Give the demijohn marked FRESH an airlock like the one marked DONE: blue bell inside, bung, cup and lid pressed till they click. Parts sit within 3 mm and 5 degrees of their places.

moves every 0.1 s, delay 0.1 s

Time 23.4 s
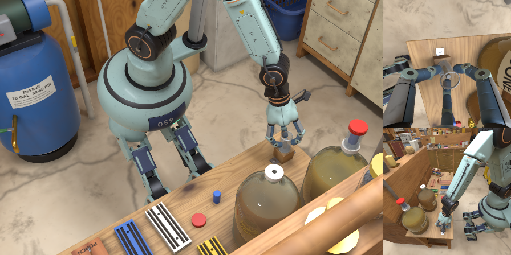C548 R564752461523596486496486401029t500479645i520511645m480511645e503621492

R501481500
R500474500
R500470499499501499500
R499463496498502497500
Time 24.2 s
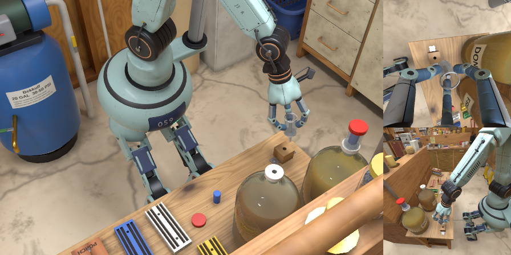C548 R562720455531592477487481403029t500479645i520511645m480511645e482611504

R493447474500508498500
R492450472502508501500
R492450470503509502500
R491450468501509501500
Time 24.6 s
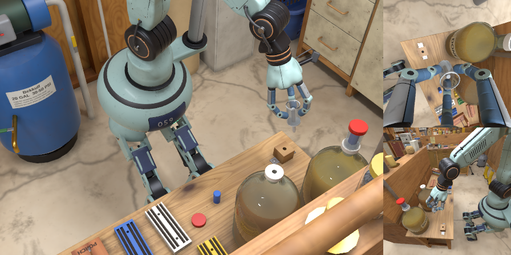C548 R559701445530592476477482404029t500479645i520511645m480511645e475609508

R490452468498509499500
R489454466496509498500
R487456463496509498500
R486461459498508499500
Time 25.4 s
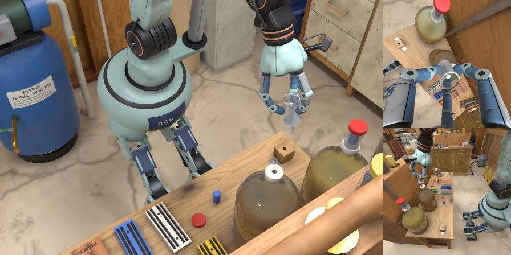C548 R545667407520594473454484412029t500479645i520511645m480511645e483613496

R487520463510503508500
R492523477507502506500
R497519490503501504500
R499510498
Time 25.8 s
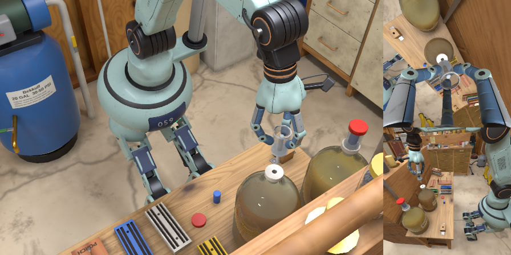C548 R540676397511598483453490412029t500479645i520511645m480511645e490620482

R500504500
hold
R500501500
hold
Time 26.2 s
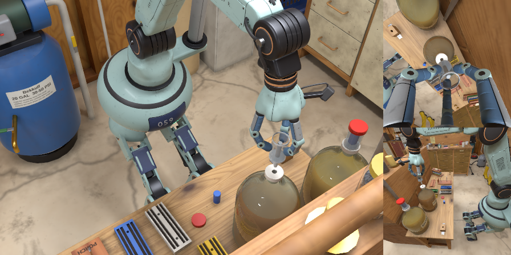C548 R540677396510598483453489412029t500479645i520511645m480511645e490620482

hold
R502506501499500501500
R503512502498500503500t500530481i461479468m540478466
R503513502498500502500
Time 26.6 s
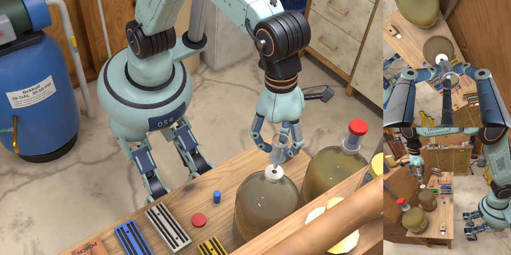C548 R541680397508598481453487412029t500479645i520511645m480511645e491620483

R501511501
R500509500
R500508500
R500505500
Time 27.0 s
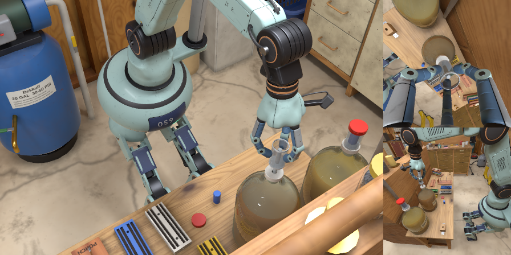C548 R541684397508598481453486413029t500479645i519512645m480512645e491620483

hold
hold
R500506500
R500512500
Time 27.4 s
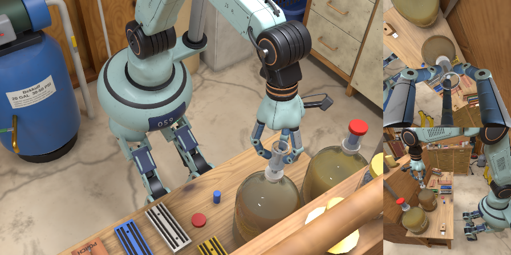C548 R541685397508598481453486413029t500479645i519512645m480512645e491620483

R500515500
R500514500
R500511500
R500508500
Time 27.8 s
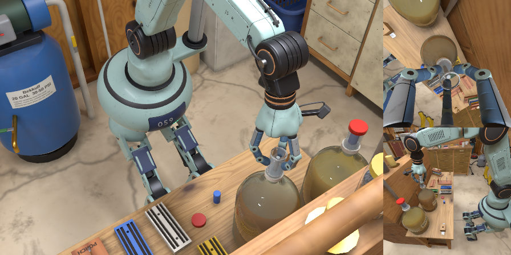C548 R541691397508598480453486413029t500479644i519512645m480512645e491620483

R501509500
R501510500
R501510500t500529483m540477467
Rt500529482i462477468m539476468
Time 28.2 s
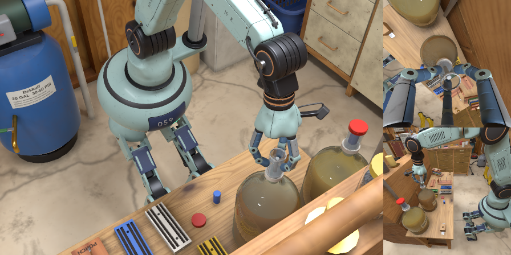C548 R541691397508598480453486413029t500480644i520512645m480512645e491620483

hold
R501509499
Rt500523487i469481478m532481478
R501506499t500508497i488493495m512493495
R501503499t500499500i500501500m499500500
R501502499t500497500i502501500m498501500
R501501500t500495500i504502500m497502500
R501500500t500490501i507503500m493503500
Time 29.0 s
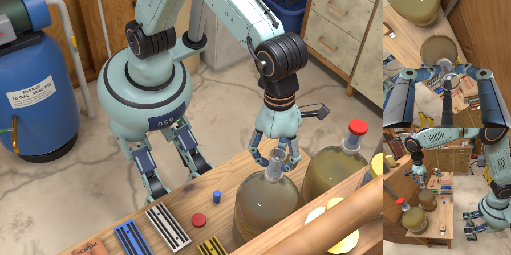C548 R541691397508598480453486413034t500477644i522514646m477514646e491620483

Rt500491502i507503501m493503501
hold
Rm498501501
R500498500t500499501
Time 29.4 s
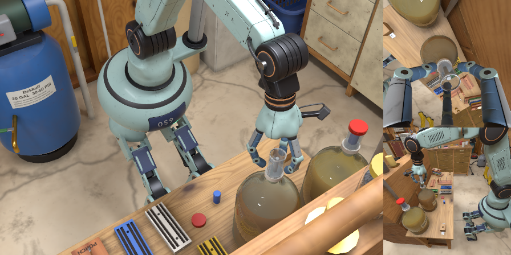C548 R541691397508598481453486413050t500468646i529517646m471517647e491620483

R500490500
R500481500
R498473500499499500500
R495469502497498499500t500505500i496498500m505497500
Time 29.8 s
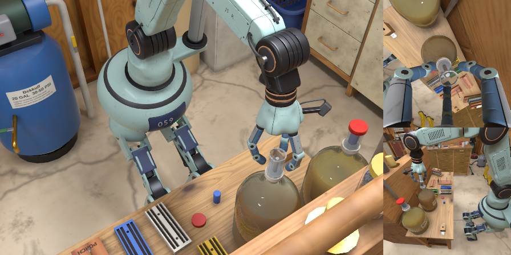C548 R541686397508598480453486413051t500467647i529517647m471517647e490620484

R481470511491493496500
R465477520486488495500t500505500i496498500m505497500
R456495526488484498500t500505500i496498500m505497500
R456518525493483503500t500504500i496497500
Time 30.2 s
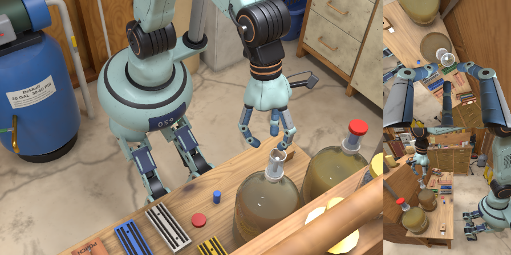C548 R528675405517593467468473409039t500473647i525514647m476514647e478611502

R463538521497482507500t500501500i499499500m501499500
R472548519499482510500t500507498i492495497m509495497
R480554517499482509500t500501500i499500500m501499500
R486558515498482508500t500506498i493496498m507496497
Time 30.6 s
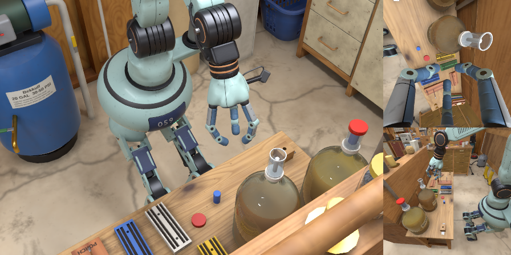C548 R516695413515593468497468405027t500478646i519511645m482510646e474609510

R490559514496483506500t500498501i502501501m497502501
R492561513495482505500
R494560512496482506500
R496560511499483507500
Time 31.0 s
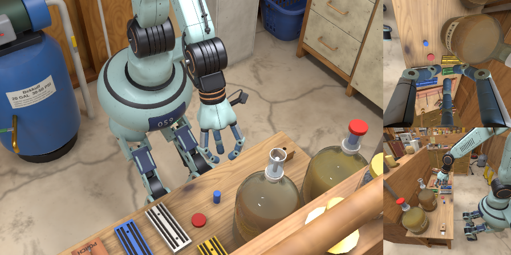C548 R512721419516593466525463410030t500477647i520512646m480512646e477610504

R498554508506484509500t500499500
R499547505514487511500
R501538501518492511500
R502531499519496510500
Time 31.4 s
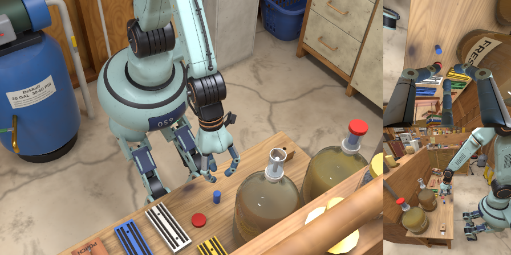C548 R511742422507599485546484413032t500476647i521512646m479512647e485617487

R501525499514498508500
R501519499507499504500
R500511500503500501500
hold
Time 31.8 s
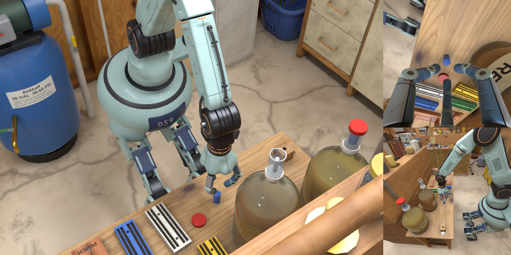C548 R512750422500600499548499412032t500476647i521512646m479512647e489624476

R500501500
hold
hold
hold
R499508500
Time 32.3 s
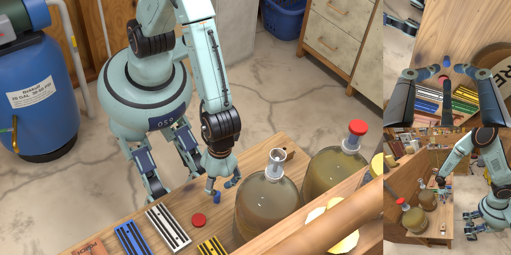C548 R512751422500600500548499412032t500476647i521512646m479512647e489624476

R499516500500500501500
R500521500
R500520500
R500517500
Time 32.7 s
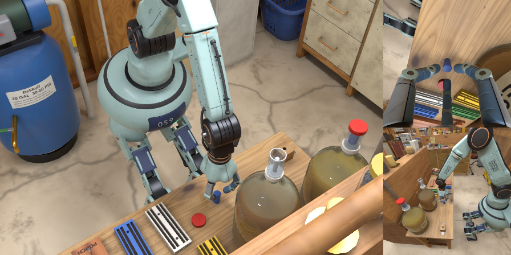C548 R511759422499600500548500412032t500476647i521512646m479512647e492628471

R500512500
R500506500
R500502500
hold
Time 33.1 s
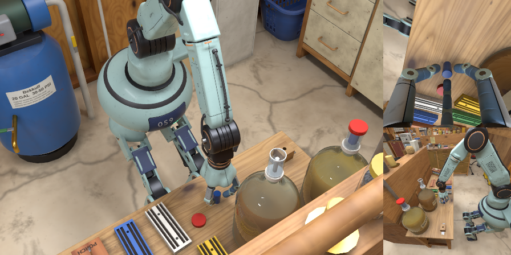C548 R511762422499600500548500412032t500476647i521512646m479512647e493629469

Rt500506500i496498501m505497500
Rt500511500i491495501m509494500
Rt500502499i498499499m502499499
Rt500506497i492495496m508495496
Rt500502499i497498499m502499499
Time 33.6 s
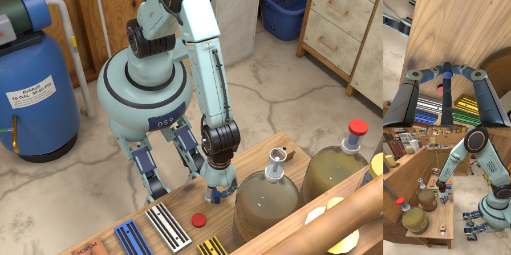C548 R511762422499600500548500412019t500483646i516509646m485509646e493629469

Rt500508498i491495497m508495497
Rt500511496i486492494m513492494
Rt500513494i483490490m516491491
Rm516491491
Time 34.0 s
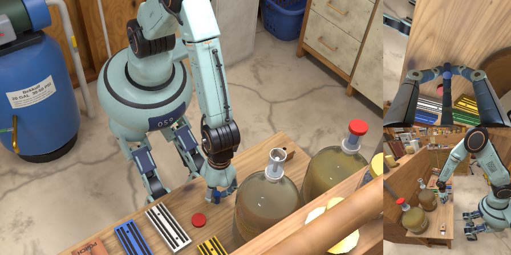C548 R511762422499600500548500412015t500485646i514508646m486508646e493629469

Ri484491491
hold
hold
R500491500499500499500
R499480500496500498500
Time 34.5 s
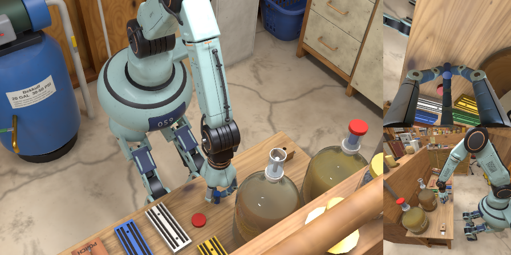C548 R511761422500600499548499412015t500485646i513508646m486507646e492628470

R498471501490500495500
R498465500484500491500
R497456497481500490500
R497449494481501491500
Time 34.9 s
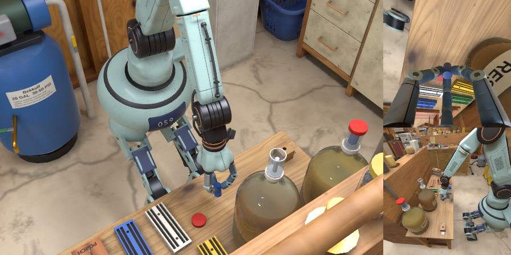C548 R511745421510597478546476415015t500485646i513508646m487507646e485617486

R497445491486501493500
R498444489492502496500
R499443488497503499500
R499442487500503500500
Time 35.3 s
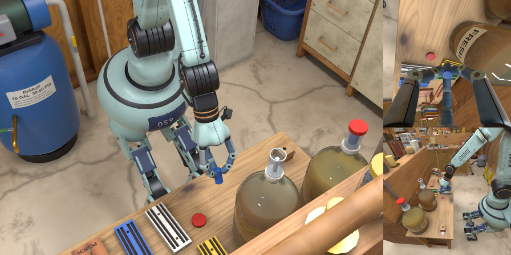C548 R510717415516592463541460418015t500485646i513508646m487507646e477610504

R500442487502503501500
R501443486503503501500
R502444486502502501500
R504442486502502500500
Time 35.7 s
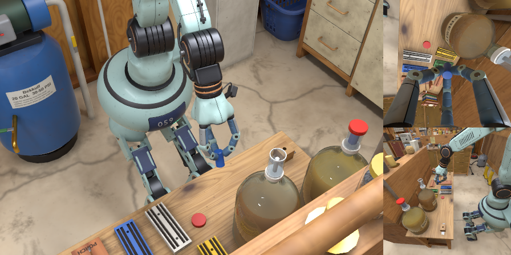C548 R510695410514593466539463416015t500485646i513508646m487507646e475609510

R507443486500503499500
R510444485498503497500
R517447486497501495500
R525450485496499495500
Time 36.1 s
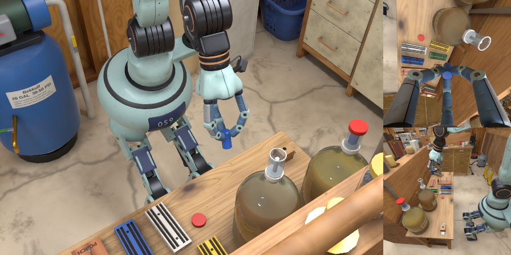C548 R516668404517591463534459415015t500485646i513508646m487507646e475609509

R535463485500496500500
R544475486507492505500
R544490487513490509500
R538504489517489512500
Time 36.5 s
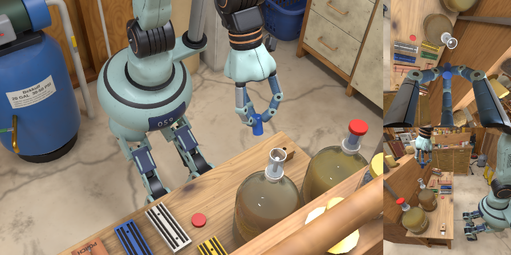C548 R531658398514595473545470416015t500485646i513508646m487507646e483615491

R529516493518490512500
R522523495516492511500
R513523497511494507500
R506520498507496504500
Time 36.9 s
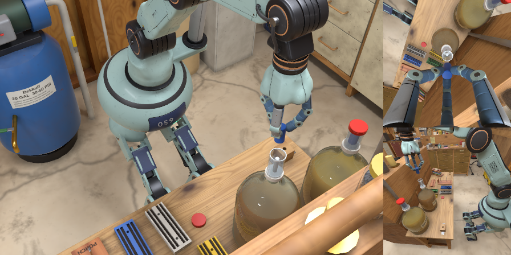C548 R540666396501600497557496418015t500485646i513508646m487507646e497631470

R502512500504498502500
R502506500
Rm516492492
R500501500
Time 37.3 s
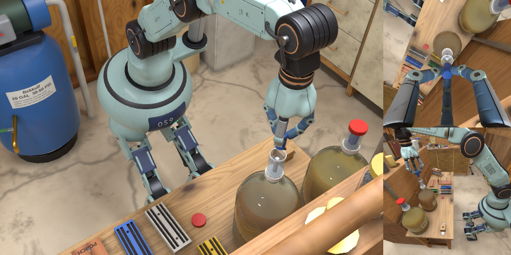C548 R541669397500600500559500419015t500485646i513508646m487508646e499633468

hold
hold
hold
R500508500
R500515500
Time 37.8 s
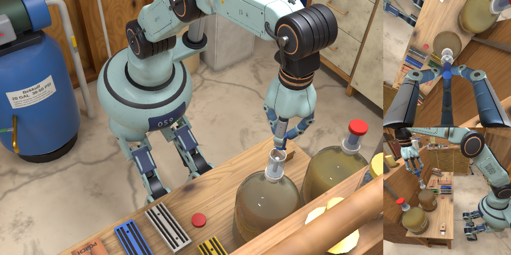C548 R541670397500600500559500419015t500485646i513508646m487508646e499633468

R500519500
R501520500
R501517500
R500513500
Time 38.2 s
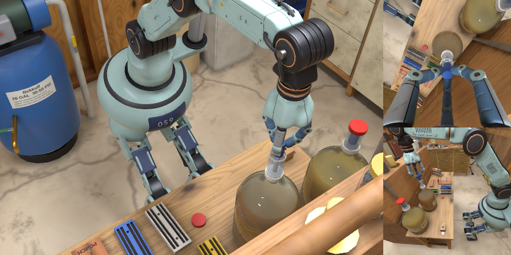C548 R541678397500600500559500419015t500485646i513508646m487508646e498631470

R500510500
R500508500
R500505500
hold
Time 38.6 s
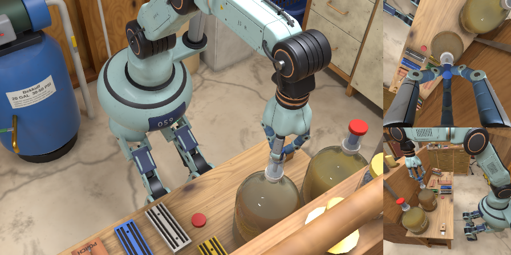C548 R541682396500600500559500419015t500485646i513508646m487508646e497630471

hold
hold
R501500501t500509496i488493494m512494494
Rt500503499i496497498m504498498
Rt500499500i501500500m499500500
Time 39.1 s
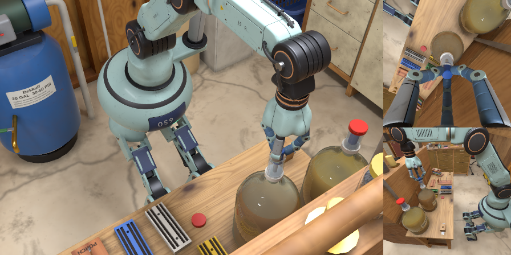C548 R541682397500600500559500419015t500484646i514508646m487508646e497630471

Rt500497500i502502500m497502500
Rt500495500i504503500m496502500
Rt500493500i506504500m494504500
Ri505503500m495503500
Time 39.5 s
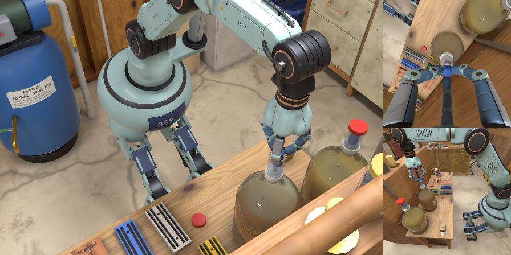C548 R541682397500600500559500419025t500479646i518511646m482510646e497630471

Rt500497500i503501500
hold
hold
R498491500498499499500t500493500i506503500m494503500
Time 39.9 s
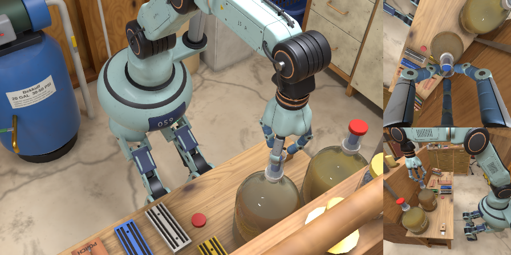C548 R541682397500600500559500419032t500476646i521512646m479512646e497630471

R495482501495499497500t500490500i509505500m491505500
R486477502489500494500
R476479504484499491500
R464486507480497490500
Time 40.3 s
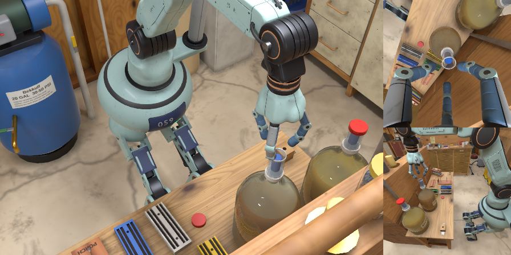C548 R534673397510598481559479422051t500466646i529516646m471517646e489620482

R454497508478497490500
R451513509483496495500
R454528509490494501500
R461541507496494505500
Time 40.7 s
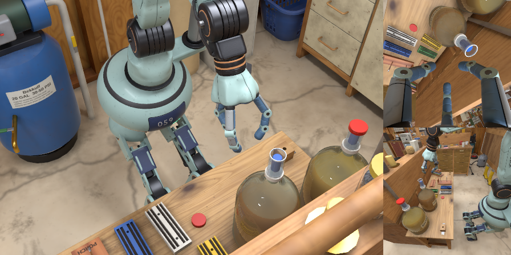C548 R516678401517591462562460433052t500466646i530517646m470517646e476610505

R468548506499494507500
R476553505501494507500
R481556505502494507500
R485557504501494506500
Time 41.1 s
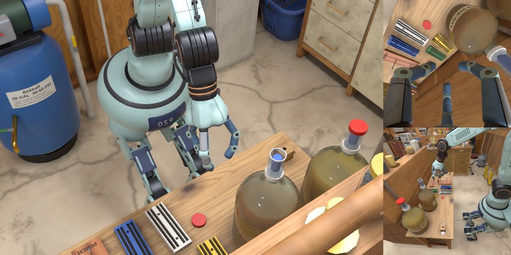C548 R504701403512592464572467439052t500466646i530517646m470517646e476610504

R488558504500494504500
R491557503499494503500
R492559503499494503500
R494559502500494503500
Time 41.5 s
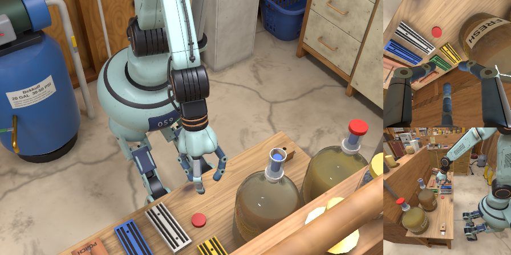C548 R500726405510593464579470446052t500466646i530517646m470517646e479613493

R495557502503494503500
R497550501510495505500
R498541500517496507500
R499531498520497507500
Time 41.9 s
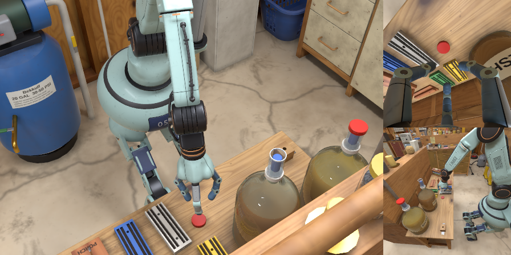C548 R498750406505598483585487449052t500466646i530517646m470517646e483622476

R500524498519499506500
R500519499514500505500
R500516500507501503500
R500510500
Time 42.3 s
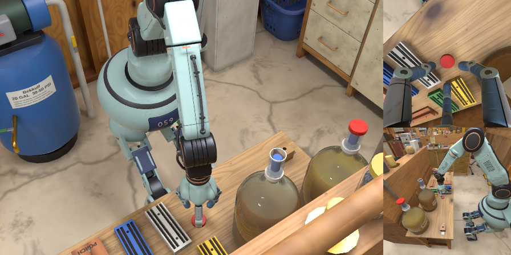C548 R498758406500600500585500448052t500466646i530517646m470517646e486631464

R500504499501500500500
hold
R500500500
hold
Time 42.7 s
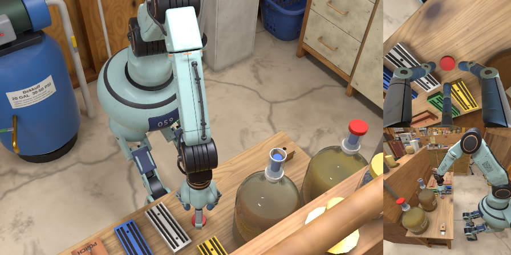C548 R498759405500600501585501448052t500466646i530517646m470517646e487632463

hold
R500508500499500500500
R501517501
R501520501
R500519500499501499500
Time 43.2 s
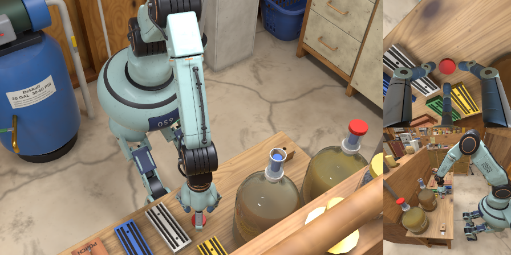C548 R498765406500600500585500448052t500466646i530517646m470517646e487635460

R500516500
R500512500500500500500
hold
R500504500t500505500i495498500m505498500
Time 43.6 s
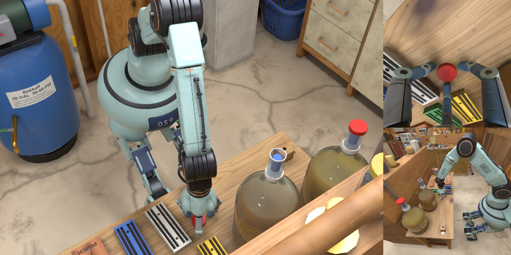C548 R498769406500600500585500447052t500466646i530517646m470517646e488637458

Rt500511501i490495501m510495501
Rt500511500
Rt500505498i494497498m506496498
Rt500515494i482490491m518489491
